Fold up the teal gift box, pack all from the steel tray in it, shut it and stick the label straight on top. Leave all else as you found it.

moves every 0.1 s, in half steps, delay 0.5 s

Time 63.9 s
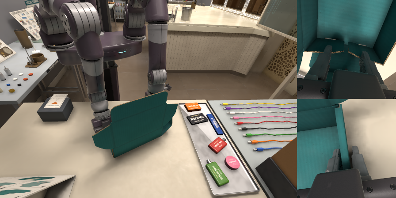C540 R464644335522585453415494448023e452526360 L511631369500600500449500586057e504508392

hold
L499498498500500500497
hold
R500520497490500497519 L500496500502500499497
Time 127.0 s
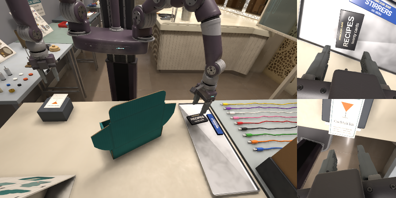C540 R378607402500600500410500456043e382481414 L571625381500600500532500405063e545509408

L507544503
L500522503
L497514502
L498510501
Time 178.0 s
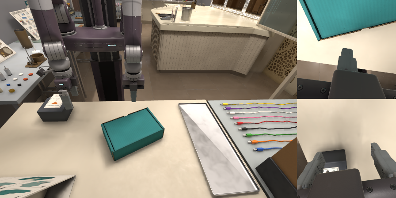C540 R414612372501600492515492401094e404491404 L484615380500600500400500494000e481497415

B480508464
B487506475
B494503488
hold
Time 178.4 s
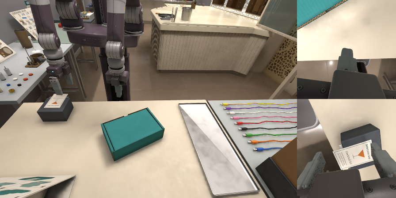C540 R396612395499600491494491401094e393492428 L466615388500600500401500515000e471497423

hold
hold
hold
hold
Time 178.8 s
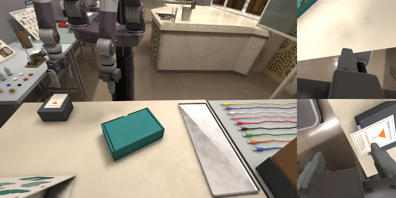C540 R389612409498600492482491402094e389492441 L457615394500600500403500526000e466497427

hold
hold
hold
hold
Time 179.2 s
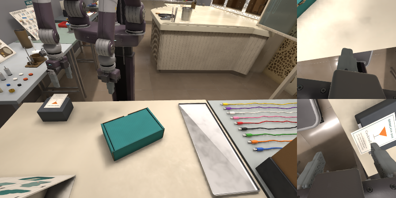C540 R388613409498600492482492402094e389492442 L457615393500600500404499527000e466497428

hold
hold
hold
hold
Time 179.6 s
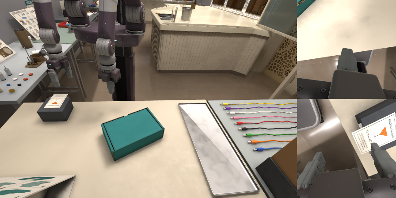C540 R388612409498600492482492402094e389492442 L457615394499600500404499527000e466497428

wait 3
R493500505476494500460 L534498476496494501528
R486500505451490500460 L566500451491486501500
R490498507454490500462 L563500458491488501500
R490500507465492505500 L543498475494492499500
R495502506475494503500 L530498479494494499500
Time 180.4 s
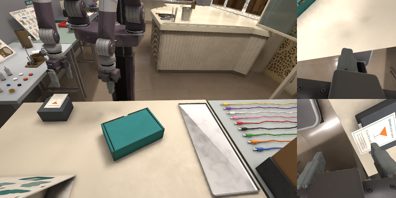C540 R388612409498600492482492402094e389492442 L457615394499600500404499527000e466497428

R498502501478496500500 L527500476494494499500
R493502500478496503500 L528500478496494498500
R490502502473496507500 L538498474494492499500
R489506505458494510500 L559498459491488501500
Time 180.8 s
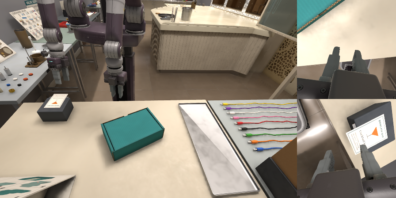C540 R387613409500595469487469406050e387494454 L467615386499600496402499520028e472498425

R489510505444490510500 L576498445488484501500
R492512503439488506500 L582500440488484501500
R495514503438486502500 L583500437490484500500
R495514503438486495500 L581500438489482498500
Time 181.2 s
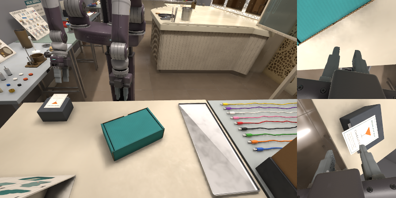C540 R385613409499588452491453412050e386496458 L473616381499600493401501516028e476499424

R497512507447488493500 L581498438487482499500
R499506508469492495500e469568497 L581498438487484499500
L572498450488486501500
L540498474493492500500
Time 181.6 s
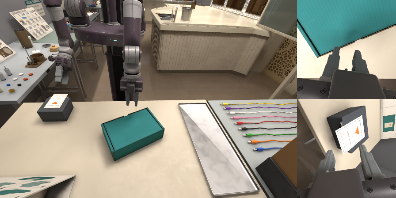C540 R383615410498565424500424435050e384509458 L488615370499599486400500505028e485503421

hold
hold
hold
hold
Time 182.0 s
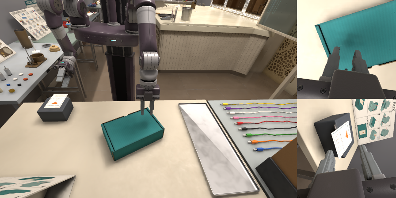C540 R382618410507535407502406465050e376530458 L505616357502598479400500493028e495511418

hold
R498500501 L497498500
R497500500 L496498498
hold
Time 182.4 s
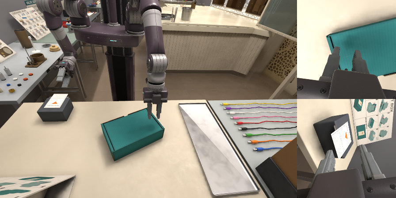C540 R382618410507534406502406466050e376530458 L511616353502597476401500489028e498513417

hold
hold
R497520492480500499480
R495542482462500498500
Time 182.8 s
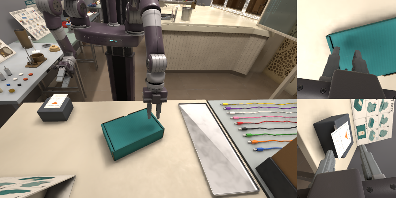C540 R382618410507534406502406466050e376530458 L510616353502597476401500489028e497513417

R494544477462500498500
R496532473473500499500 L498498501
R498518470486500500500
R501508470
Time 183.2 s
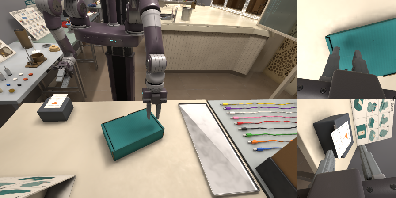C540 R382618409507533406502406467050e375530458 L510616353502597476401500489028e497513417

R502502482500500500500e499504467 Le499500498
hold
hold
hold
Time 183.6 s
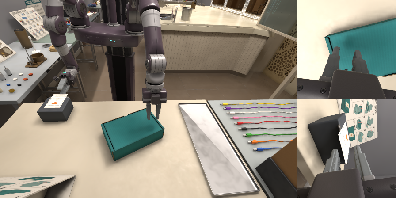C540 R381627403508509401501400491030e375552458 L510616352502597476401500489028e497513417

R500498503500500500470
hold
hold
R500498500
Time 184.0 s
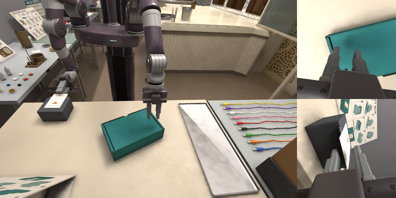C540 R381628400508509401501400491030e375555453 L510616353502597476401500489028e497513417

R500494503
R498478514
R498458526503500498500
R506430525510498500500
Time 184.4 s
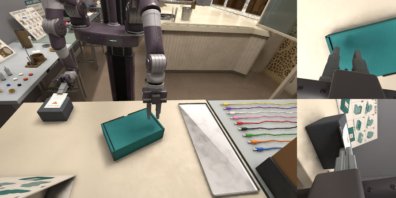C540 R381628400508509401501400491000e375555454 L510616353502597476401500489028e497513417

R520416515514496502500
R554436494511490502500e539418472 Le499504498
R587470471506484501500
R604490457503482500500
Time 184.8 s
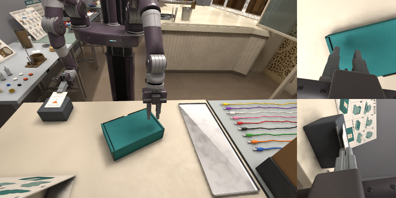C540 R381625402508509401501400491000e375553454 L510616352502597476401500489028e497513417

R605498458503480500500
R605498461504480502500
R605498461504480502500
R606498460503480500500
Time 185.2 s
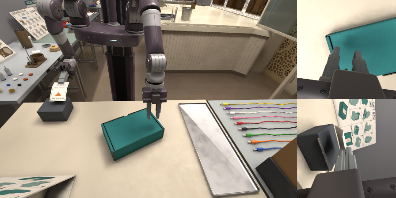C540 R389611403513518403503402482000e378534452 L510616353502597476401500489028e497513417

R605498458504480499500
R603500459506482501500
R603500459504482502500
R605498461504482502500
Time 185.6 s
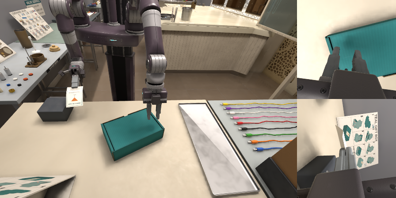C540 R412611393526520406506402480000e395531448 L510616353502597476401500489028e497513417

R602498461504482502500
R599500457504486502500
R599500453503490500500
R597500450503494500500
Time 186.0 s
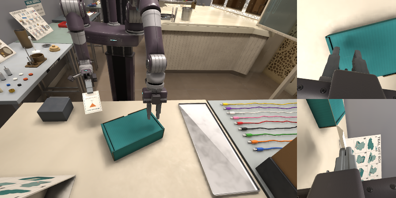C540 R435611384538523410509403479000e407530447 L510616353502597476401500489028e497513417

R593500447501496502500
R593502447
R585502450
R551498472
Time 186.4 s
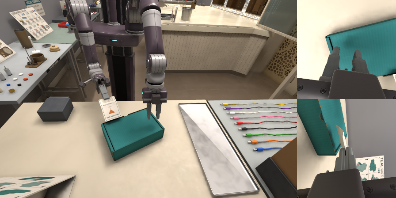C540 R458611374547525415512403478000e417533446 L510616353502597476401500489028e497513417

R514496492
hold
hold
hold
